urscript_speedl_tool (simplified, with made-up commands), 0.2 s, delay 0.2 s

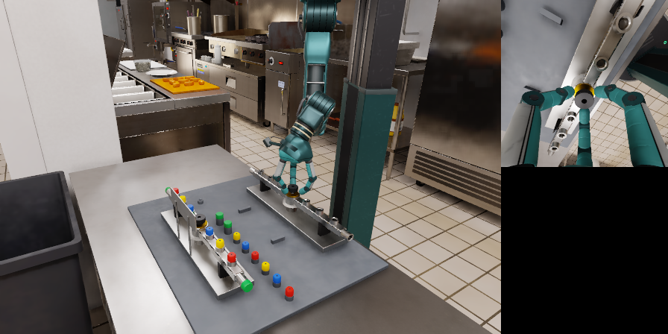R 126 465 898, 0 100 1, 89 -1 45, 37, tips 0 -27 152, 23 13 152, -23 13 152. Base. Camera 571, 0 41 91, 100 0 0

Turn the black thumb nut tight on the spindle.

speedl(in_tool([-0.002, -0.004, -0.004, 0.05, 0.02, -0.63]), a=5)
rq_move(191)
set_thumb([0.000, 0.000, 0.000])
set_index([0.000, 0.000, 0.000])
set_middle([0.000, 0.000, 0.000])
set_base([0.000, 0.000, 0.00])
